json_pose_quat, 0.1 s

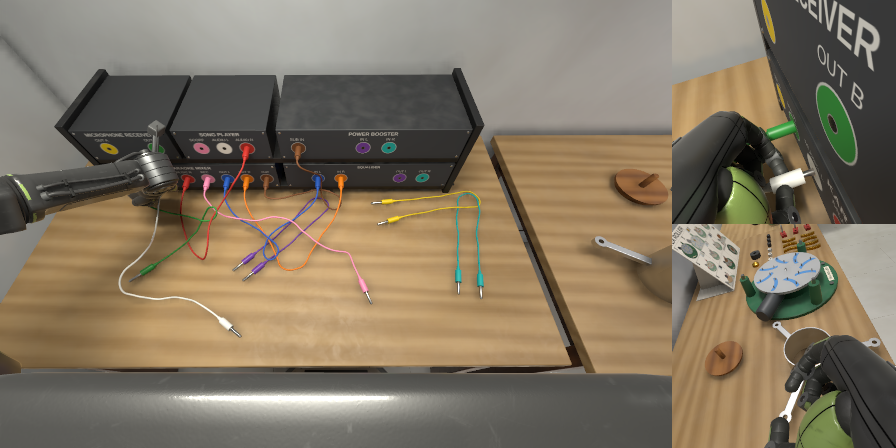R 360 -564 286, 73 -15 -66, -34 -92 -17, 14, tips 17 27 106, 17 68 108, 6 44 74, -10 40 66, -22 39 59. L 555 446 55, 44 -3 -90, 2 -100 4, 1, tips 16 -34 106, 19 -55 109, 7 -45 63, -10 -44 55, -22 -42 50. Base. Head 0 58. Camera 86 -1 641, 53 0 -85, 0 -100 0
{"right": {"position": [0.360, -0.564, 0.286], "rotation": [0.007, -0.891, 0.195, -0.410], "gripper": 0.014, "thumb": [0.017, 0.027, 0.106], "index": [0.017, 0.068, 0.108], "middle": [0.006, 0.044, 0.074], "ring": [-0.010, 0.040, 0.066], "little": [-0.022, 0.039, 0.059]}, "left": {"position": [0.555, 0.446, 0.055], "rotation": [0.018, 0.974, 0.012, 0.225], "gripper": 0.001, "thumb": [0.016, -0.034, 0.106], "index": [0.019, -0.055, 0.109], "middle": [0.007, -0.045, 0.063], "ring": [-0.010, -0.044, 0.055], "little": [-0.022, -0.042, 0.050]}, "base": [0.000, 0.000, 0.000], "head": [0.002, 1.017]}

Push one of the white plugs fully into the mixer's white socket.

{"right": {"position": [0.361, -0.564, 0.286], "rotation": [0.007, -0.892, 0.196, -0.408], "thumb": [0.017, 0.026, 0.106], "little": [-0.022, 0.040, 0.058]}, "left": {"position": [0.564, 0.445, 0.057], "rotation": [0.020, 0.974, 0.010, 0.227], "gripper": 0.000, "thumb": [0.023, -0.064, 0.083], "index": [0.027, -0.025, 0.081], "ring": [-0.011, -0.044, 0.055], "little": [-0.022, -0.043, 0.050]}, "base": [0.000, 0.000, -0.001]}
